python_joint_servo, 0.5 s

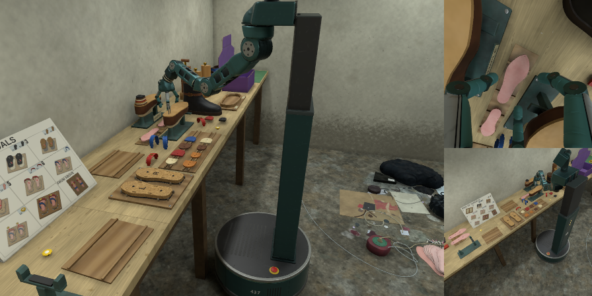R joints 30 47 64 15 -74 157, 610 -270 898, 0 0 -100, -99 11 0, 79, tips 0 -48 152, 42 24 152, -41 24 152. Torso joints 642. Base. Camera -80 1336 1465, 20 -88 -44, -97 -22 0
arm.servo_j([0.519, 0.812, 1.126, 0.269, -1.290, 2.748])
arm.gripper.move(0.079)
arm.move_thumb(0.000, -0.048, 0.152)
arm.move_index(0.042, 0.024, 0.152)
arm.move_middle(-0.041, 0.024, 0.152)
torso.move(0.642)
base.move(0.000, 0.000, 0.000)

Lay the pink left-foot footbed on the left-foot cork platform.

arm.servo_j([0.519, 0.800, 1.099, 0.273, -1.252, 2.737])
arm.gripper.move(0.080)
arm.move_thumb(0.000, -0.049, 0.152)
arm.move_middle(-0.042, 0.024, 0.152)
